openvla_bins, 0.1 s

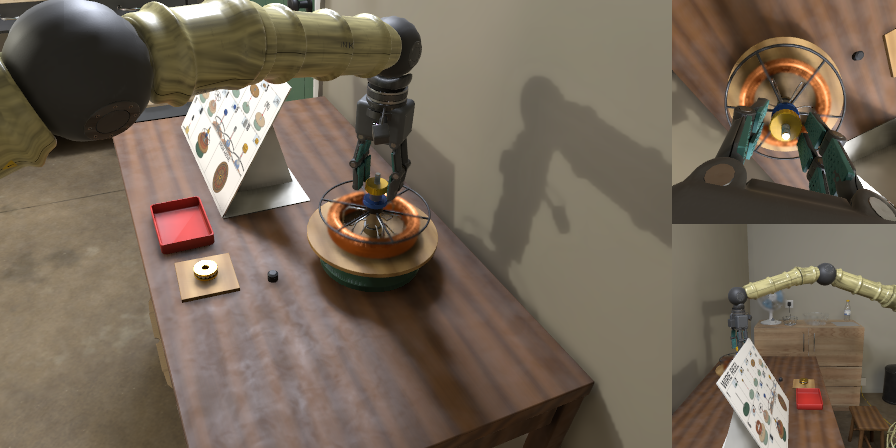R 73 -76 974, -4 80 60, -90 -29 33, 50. Camera 697, 4 -80 -60

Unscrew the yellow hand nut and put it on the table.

128 128 128 127 160 152 114
